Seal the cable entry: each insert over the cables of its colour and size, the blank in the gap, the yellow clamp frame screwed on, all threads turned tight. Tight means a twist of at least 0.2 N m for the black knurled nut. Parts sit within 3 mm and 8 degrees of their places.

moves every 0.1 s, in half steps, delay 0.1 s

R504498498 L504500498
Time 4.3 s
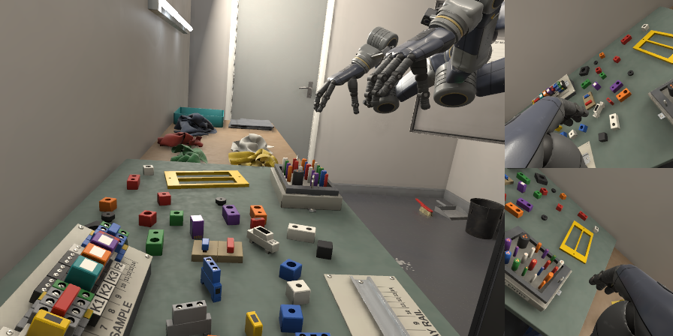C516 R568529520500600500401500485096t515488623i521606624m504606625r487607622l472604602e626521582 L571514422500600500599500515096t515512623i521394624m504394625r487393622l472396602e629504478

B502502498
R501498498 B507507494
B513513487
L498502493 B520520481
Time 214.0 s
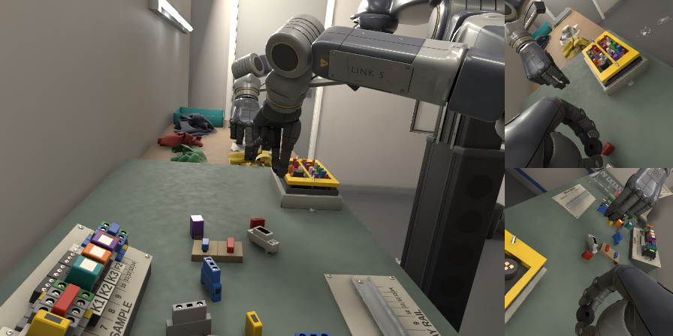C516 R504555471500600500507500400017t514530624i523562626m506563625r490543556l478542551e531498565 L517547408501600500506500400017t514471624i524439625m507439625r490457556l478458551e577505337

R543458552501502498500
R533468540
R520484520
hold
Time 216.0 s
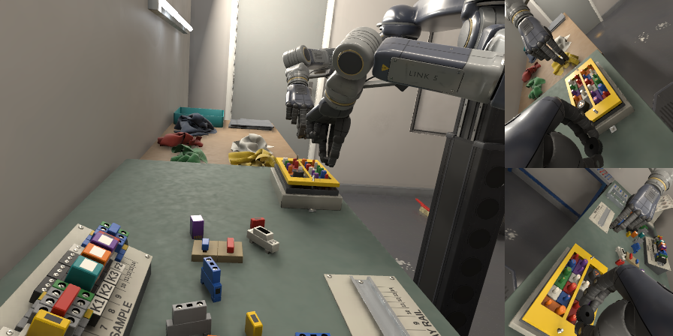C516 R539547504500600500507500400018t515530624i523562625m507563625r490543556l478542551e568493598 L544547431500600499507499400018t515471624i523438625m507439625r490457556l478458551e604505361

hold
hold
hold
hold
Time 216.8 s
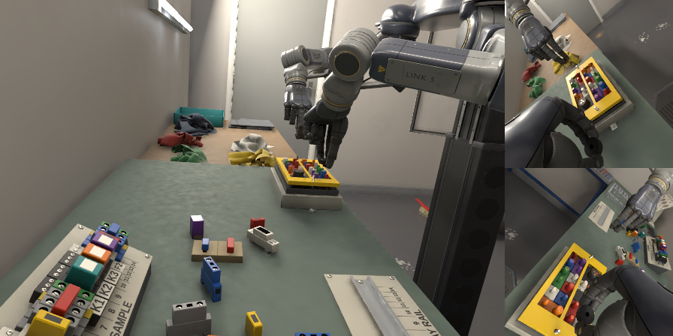C516 R538547503501600500507500400017t515530624i523562625m506563625r490543556l478542551e568493598 L543547430500600500507500400018t515471624i523438625m507439625r490457556l478458551e604505360

R508546519 L504516545
R506554522 L502524564
R504548518e518522503 L501528576e452514517
R503530510e509510502 L500530580e444514521
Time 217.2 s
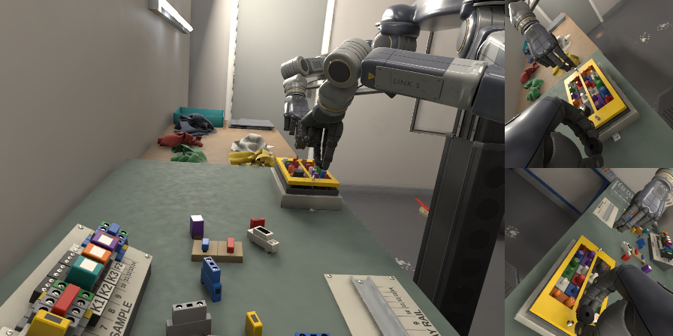C516 R539557507501600500507500400017t515530624i523562625m507563625r490543556l478542551e572499600 L543552443501600499507499400018t515471624i523438625m507439625r490457556l478458551e596508363

L501530576e448518523
L501528558502500501500e460520523
L502524541e474516518
L502514521
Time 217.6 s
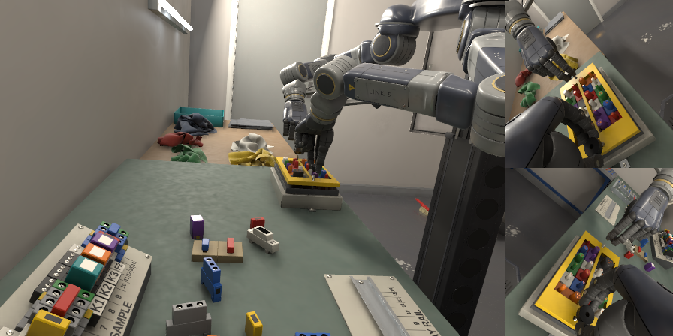C516 R539559508500600500507500400017t515530624i523562625m507563625r490543556l478542551e573499600 L543558456500600500507500400018t515471624i523438625m507439625r490457556l478458551e587512368

hold
L503500500
hold
hold
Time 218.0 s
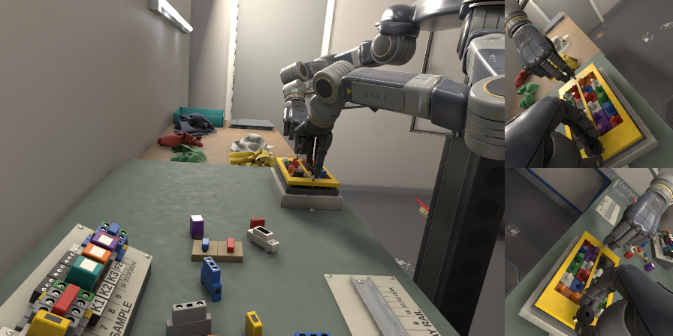C516 R539559508500600500507500400017t515530624i523562625m507563625r490543556l478542551e573499600 L543559457500600500507500400018t515471624i523438625m507439625r490457556l478458551e586512368

hold
Rt502521493i499490497 L502498501
hold
L502500501
Lt503478492i498511496
hold
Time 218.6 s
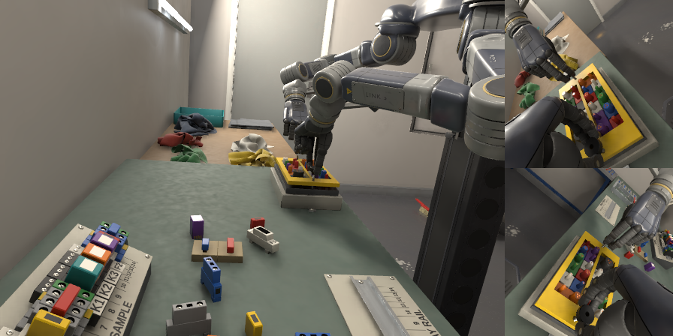C516 R539559508500600500507500400017t515530624i524562626m507563625r490543556l478542551e573499600 L543559457500600500507500400018t515471624i523438625m507439625r490457556l478458551e586512368

hold
R504502501 L502502501
R505506504 L502506504
R503506502 L502506504t501479493i499513496
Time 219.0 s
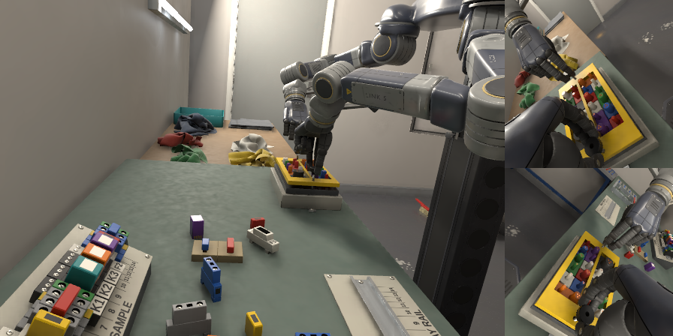C516 R540559508500600500507500400017t515530624i524562626m507563625r490543556l478542551e573499600 L543559457500600500507500400017t517470624i523438625m507439625r490457556l478458551e586513369

R501504498 L500504503
R501504498 L500504500
R501504498 L500504500
R501504498 L501506498
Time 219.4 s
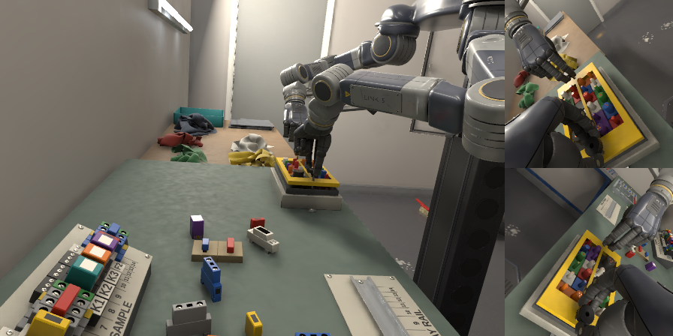C516 R540560508500600500507500400017t515530624i524562626m507563625r490543556l478542551e573500600 L543560458500600500507500400017t517470624i525438626m507439625r490457556l478458551e586513369

R503506500 L501508498
hold
hold
hold
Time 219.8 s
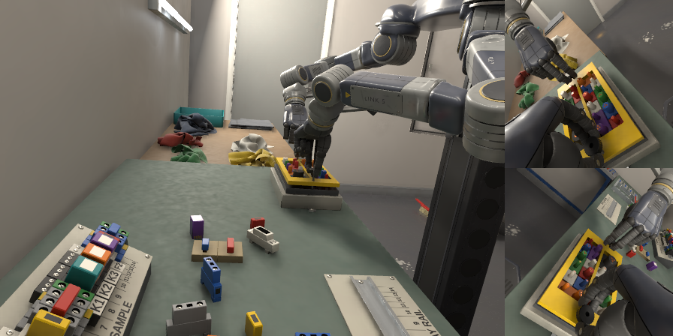C516 R540561508500600500507500400017t514530624i524562626m507563625r490543556l478542551e573501599 L543561458500600500507500400017t517470624i525438626m507439625r490457556l478458551e586513369

R503502500 L502496497
R503504500t503516495i498492497m499492496 L502488497
R502504501t501506499i499497499m500497499 L503490500
R502504501t500499500i500501500m500501500
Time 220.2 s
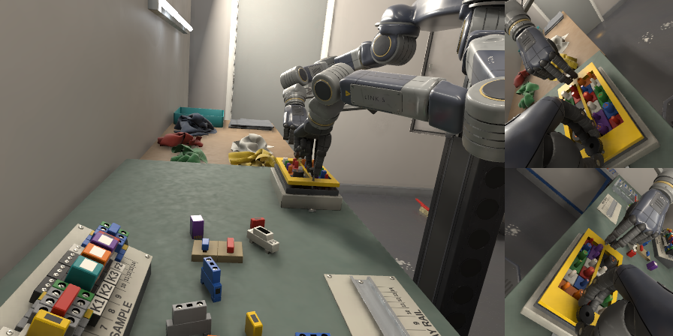C516 R540562508500600500507500400017t514530624i524562626m506563625r490543556l478542551e573501599 L543560458500600500507500400017t516470624i525438626m507439625r490457556l478458551e586513369

Rt500498500i500502500m500502500
R503500500t500497500i500503500m500503500
Rt500497500i500504500m500503500
Ri500503500m500503500 L500498500
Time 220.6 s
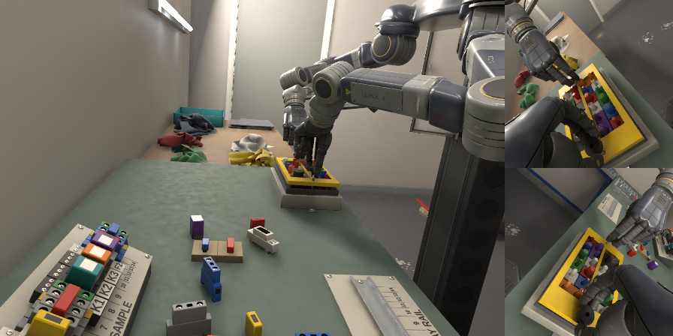C516 R540563508500600500507500400024t514527624i524565626m506566625r490543556l478542551e573501599 L543559458500600500507500400017t516470624i525438626m507439625r490457556l478458551e586513369

Rt500499500i500503500m500501500r500498502l500499502
Rr500498504l500499503
Ri500503500r500498502l501498502
Rr500500502l500500501
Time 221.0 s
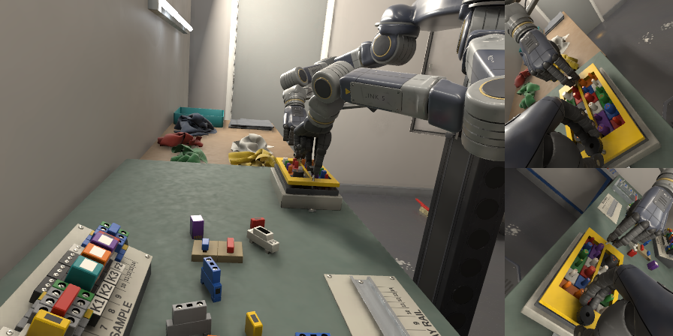C516 R540563508500600500507500400027t514525624i524567625m506568625r490541558l478541553e573501599 L543559458500600500507500400017t516470624i525438626m507439625r490457556l478458551e586513369

L503500500
Rl500500501 L504502498t500479493
Ri500503501 L504506495
L502506497
L500504500
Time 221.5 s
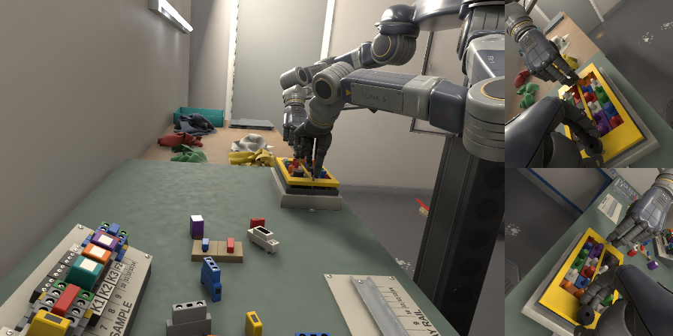C516 R540563508500600500507500400027t514525624i524567625m506568625r490542559l478540554e574501599 L543560457500600500507500400017t515471624i525438626m507438625r490457556l478458551e587513369

L499504502
Ri501504501
L503504500
Ri501504500 L503506500
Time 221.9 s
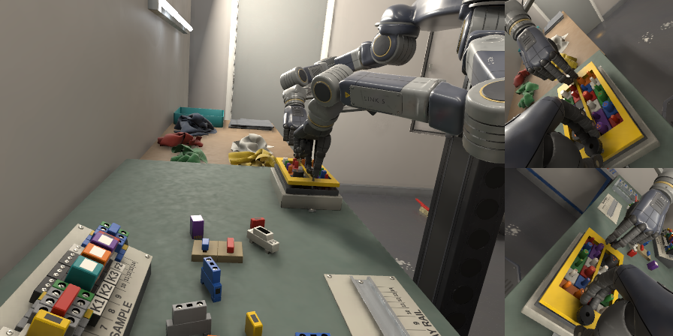C516 R540563508500600500507500400027t514525624i524567626m506568625r490542560l478540554e574501599 L543561458500600500507500400017t515471624i525439626m507438625r490457556l478458551e586514369

hold
hold
Ri500504501 L501500498
hold
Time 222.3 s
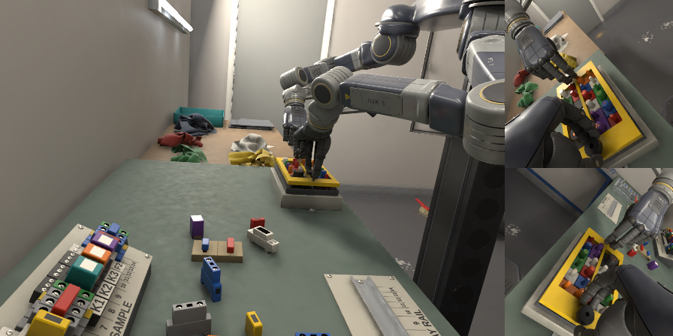C516 R540563508500600500507500400027t514525624i524568625m506568625r490542560l478540554e573501599 L543562458500600500507500400017t515471624i525439626m507438625r490457556l478458551e587514369

Ri500505501 Lt503479493i497512496
Ri501505501 L503502500
L503504500t502484495i498509497m499507497
L501506498t500494499i500503499m500503499
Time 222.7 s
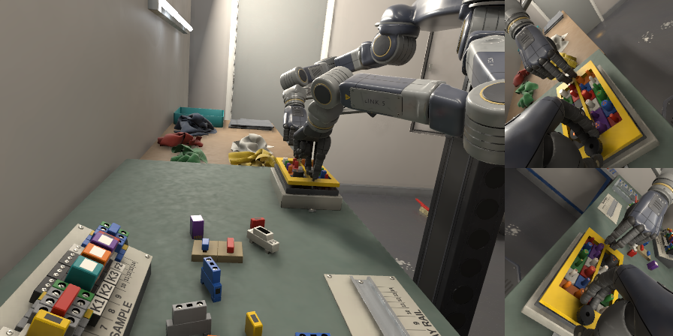C516 R540563508500600500507500400027t514525624i524568625m506568625r490542560l478540554e574501599 L543562458500600500507500400017t516471624i524438626m507439625r490457556l478458551e587514369

L501504498t499501500i501500500m500499500
L503502500t499502500i500498500m500498500
Lt499503500i500497500m500496500
Ri501505501 Lt499503500i500496500m500496500
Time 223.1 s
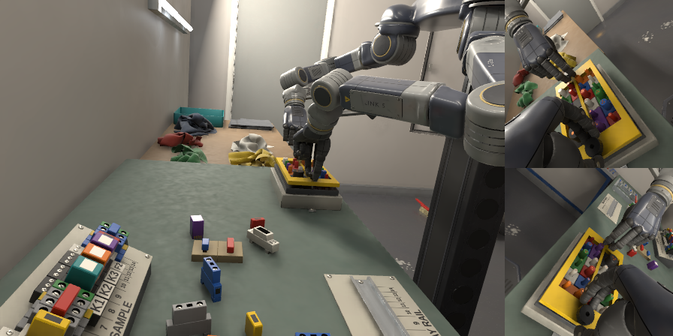C516 R540563508500600500507500400027t514525624i524568625m506568625r490542560l478540554e574501599 L543563458500600500507500400022t515473624i525437626m507437625r490457556l478458551e587515369

hold
Lt500500499i500496500m500497500r500501502l500501501
Lt500499500
Ri500506501 Li499496500
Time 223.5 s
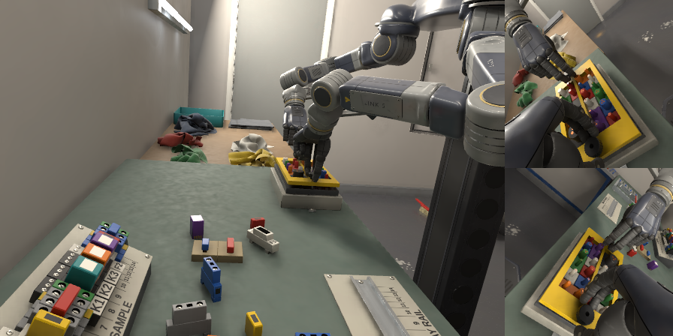C516 R540562508500600500507500400027t514525624i524568625m506568625r490542560l478540554e574501599 L543563458500600500507500400027t515475624i525434625m507432625r490458557l478459552e587515369

Li500495500r500500501l501500501
Lr500500501l501500501
Ri501506501
Rt501505500i500499501m500496500r500499507l501499505 Lt500496500i500501501m500504500r500502508l501502507
Rt502515496i499494498m500493497r500499505 Li500502501
R502502497t504535486i498482494m499483493r500500502l501500502 Lt500496500i500503501l500501506
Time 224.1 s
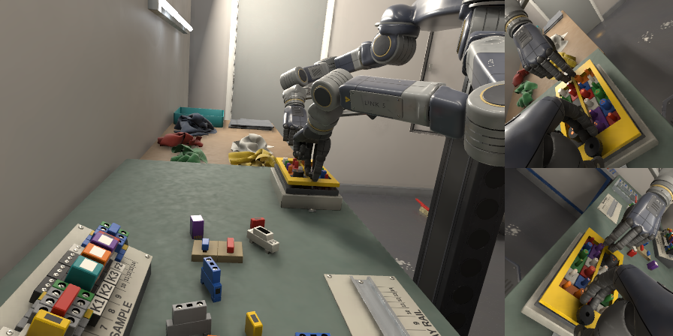C516 R540562508500600500507500400022t515529624i524566626m506565625r490540564l479539558e573501599 L543563458500600500507500400023t515473624i524434625m507435625r490460564l479461558e587515369

Rt505540480i497478492m499481491r500500497l501500497 Lt500495499i499501499m500501499l500500502
R502498497499506502500t503532486i498486495m499485494l501500497 L503500502500506500500t501485495i499505498m499505497r500499498l500499498
R501500498500536500500t504534484i497485495m500485493r500500497l501500498 L503500500500536500500t502482495i499506498m499506497r500500497
R504500498500568500500t503531486i498487495m500486494r500500497l500500498e548524513 L502500501500568500500t502476492i499508498m499509497
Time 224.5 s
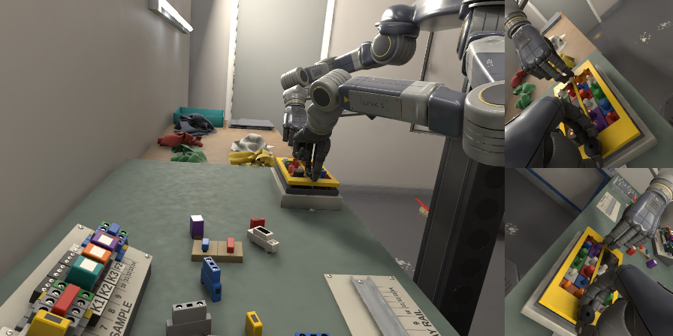C516 R540563508500600500496500400017t515531624i524562624m506563624r490541561l479539556e575501600 L543563457500600500496500400019t515470624i523436625m506437624r490460564l479460558e585514370

R504500498500584500500t503526490i498490497m500490496l500500498e573572502 L500498503500584500500t503469487i498514495m500513494r500500497l501500498
R504500498500588500500t502519493i499493498m499492497r500501497l500500498e574594485 L502498504500588500500t503470487r500500497l501500498
R501500498502590501500t503514496i499496499m499494498r500501497l500501498 L503500502500590500500t502471488m500513495l501500498
R501500498502596501500t503510497i499497499m500496499l500501498 L503498502501596498500t501474490i498512496m499511496r500500497l500500498e418476559
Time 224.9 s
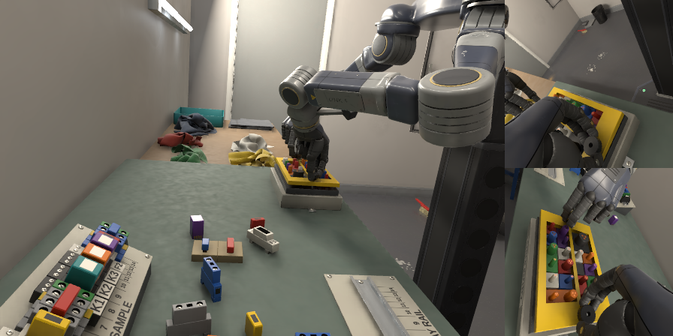C516 R540563508501600501437501422017t514531624i524563625m506565624r490541558l479540553e590518598 L543563457500600499437499423017t516469624i524437624m506438624r490460561l479460555e569510379

R501500498500602503500t502507498i499498499m500497499 L503498502501602498500t501480493i499509497m499509497
R500500500500608503500t501503500i500499500m500499500r500500501l500500501 L502498501500606500500t500492498i500504499m500503499r500499500l500499500e424468575
R500498500500606503500t499500500i501500500m500501500 L502498501500604500500t500501500i500499500m501499500r500500502l500500501
R502498501500570500500t500499500i500502500m500502500 L503498500500570500500t500502500i500498500m501498500
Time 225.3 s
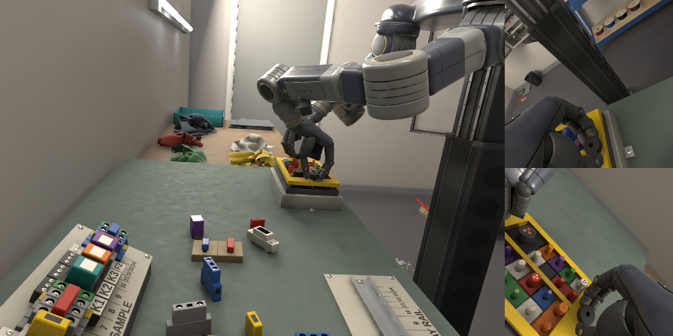C516 R540563507500600500401500488020t513529624i524563625m506565625r490541558l478540553e595541578 L543563458500600500401500489019t516470624i524436625m506437624r490460560l479460555e553504394

R503500500500528500500t500498499i500503500m500503500l500499500 L503498500500526500500t500502500i499498500m500498500
hold
Rm500499500 Li500499500m500499499
Ri500499500m500499500 Li500501500
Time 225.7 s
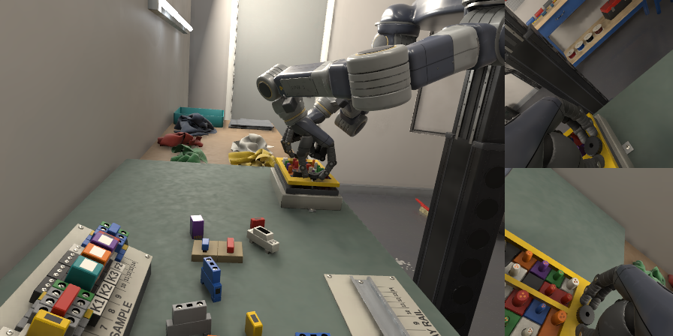C516 R540563507500600500400500501024t513527623i524566625m506567625r490541558l478539553e595544574 L543563458500600500400500500023t517472624i523434625m506435624r490460561l479460555e551503396

Rt501499500i500501500r500499503l501500502
R502500501500494500500t501499501m500501500r500498503l500501504 L503500500500496500500
R502500501500458500500r500499506e501468546 L503500500500460500500e519506474
R503500500500418500500t501499501i500501501l500500503 L503500500500416500500
R504500501500398500500 L501500498500396500500e564526428
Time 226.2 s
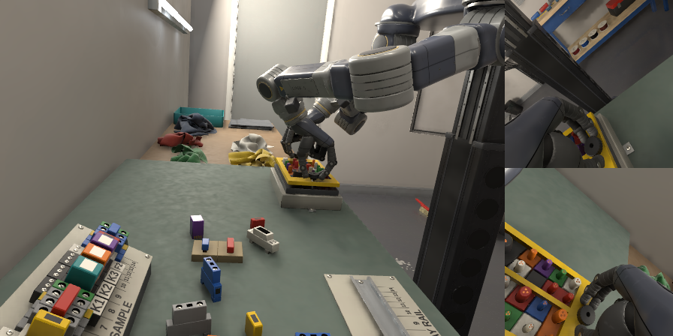C516 R539563507500600500402500479026t514526624i524567625m506567625r490540563l478540556e595537584 L543563458500600500402500479023t516473624i523434625m506435624r490460561l479460555e556506390

R504498501500394500500r500500502l501499503 L501498498500396500500
R502498501498400499500l500500502e453380572 L503498500500402500500e578524436
R500496500498406499500i500501500 L502500501500406500500
R500496500497410500500l500500501e439412522 L503500500500410500500
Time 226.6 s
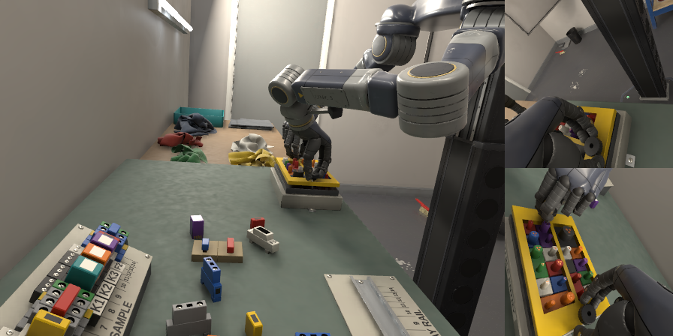C516 R540563508501600501444501417027t515525624i524567626m506568625r490540566l478539559e585511600 L543563458500600500444500417024t516473624i523435625m506435623r490460561l479460555e572511376

R500498500497412500500 L503498500502412501500t500499499
R500498500497412500500 L503498500500412500500e572510467
R503498500498408499500m500501501 L503500500500410500500
R507498498498406499500 L504500501500408500500
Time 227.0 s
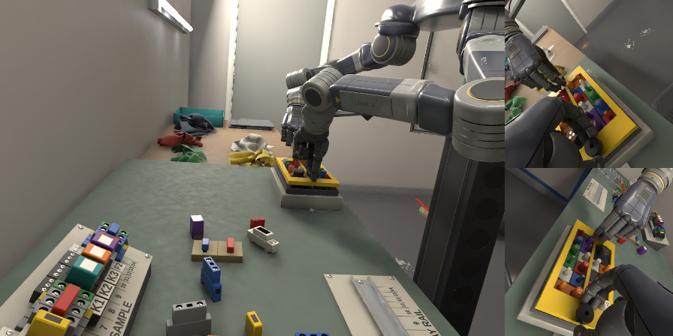C516 R539563508500600501507501400027t515525624i523567625m506567625r490540566l478539560e572503598 L542563458500600499508499400023t516473624i523435625m506435623r490460561l479460555e588514369

R504498498498404499500 L504500501500406500500
R503500500500404500500 L503500500500406500500
R502500501500402500500e419484434 L502500501500402500500
R502500501500398500500 L500498500499396502500
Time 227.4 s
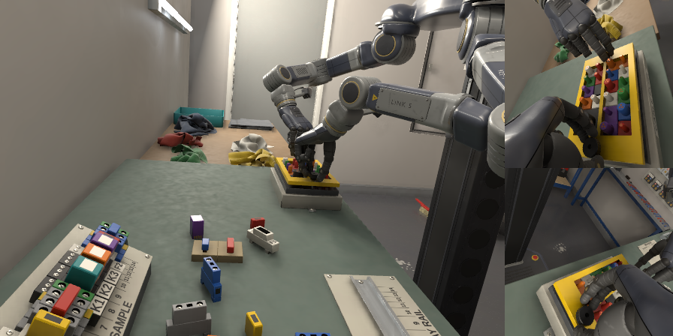C516 R540563508500600500565500424027t515525624i524568626m506566625r490540566l478539560e560504589 L543563458500600500564500423023t516473624i523435625m506435623r490460561l479460555e598522370

R503500500500394500500t500503499i500498499m501500500e425476416 L498498499497392500500t499502501i500499501m500499502r500500505l500501504
R503500500502392501500t502520494i499490497m500492497r500501499l500500498 L498498499498390499500t500490498i500504499m500502500r500500504
R502500501502408501500t505540482i497480493m499481491r500500497l501500497e451478428 L503500500498406499500t503469489i498514496m499512496r500499501l500500501
R502500501500450500500t508553466i496473488m498474486 L506504499497448500500t507450473i497524490m499522489r500500497l501499498
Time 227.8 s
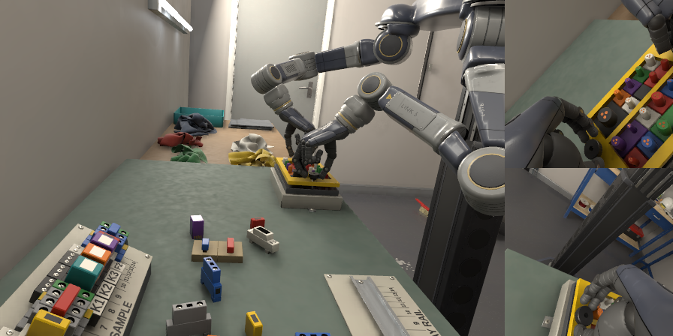C516 R540563508500600500600500492022t516528624i524565624m506565624r490540565l478539560e544499573 L542563458500600501600500492025t515475624i523435625m506434625r491460565l479461558e601543390

R504500501500502500500t506549469i497475489m499478488r500500497l501501497 L502502497497500500500t509449469i497522490m499522488
R504500501502558501500t505547472i496477490m499478489r500500497e526512542 L500502497496556499500t507455475i497520492m498521490r500500497l501499498
R506500502500596500500t504543476i495480492m499481491l500500498 L500502497496596499500t505462481i497514494m499518492r500500497l500500498
R506500499500610500500t501537482i500482494m501485494r500500497l500500498e567524585 L500504493497608500500t502469487i497509497m504512495l500500498
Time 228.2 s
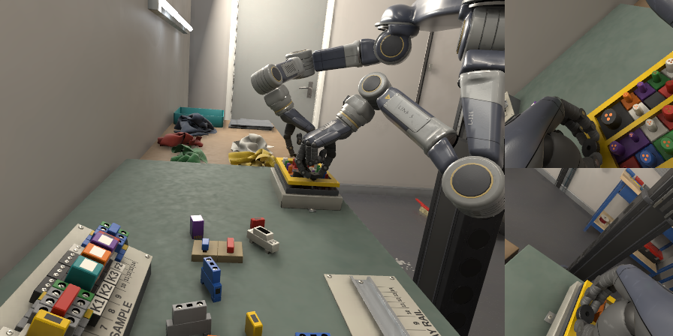C516 R539563508500600500599500486016t518531623i522562624m505561623r491540561l479540556e547500576 L543563459500600501599500486010t519466623i523444623m499439623r491460561l479460556e601539386

R506500499500610500500t500531486i498487495m500489495l500500498 L499504492498608499500t494480492i499505498m506508496r499500497l500500498
R506500499500606500500t499523491i499491497m500492497r499500497l500501498e581518578 L500504493498606499500t490489496i499501500m502506498l500499498e463390420
R504500498499604502500t499515495i499495498m500495498r499501497l500501498 L497502490500602500500t487496498i500499500m502503499r500499497l500499498
R504500498499602502500t500509498i499498500m501497499l500501498e584510561 L494502491500598500500t489498499i500497501m501502500r500499498l500499498e440420473
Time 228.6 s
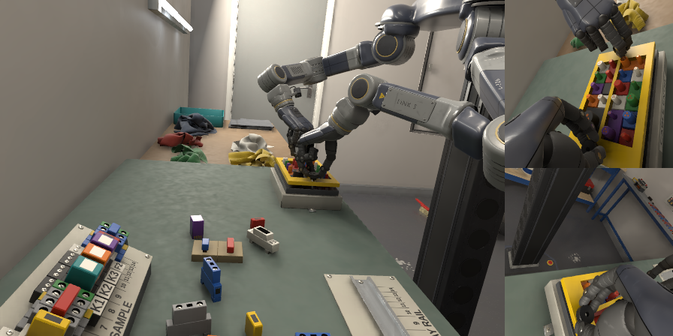C516 R539563508500600501560501420017t515531623i524562624m506563624r490540558l479540553e563504592 L544563459501600500559499419011t521466623i523442623m505437624r490460558l479459553e594517368

R502500497500600500500t501505499i499501500m501499500l500501498 L490502493500596500500t492499500i501495501m501501500r500499499
R501502498500596500500t501506499m500498500r500502499 L489500494502594501500i500497501m500504499r500498500
R501502498499594502500t502512497i499498499m500495498e574522528 L490500497502594501500t492492498i500502500m500506498
R503500500499594502500t503518495i499493498m499492497e575546514 L493500500502592501500t493486496i499505499m499508497
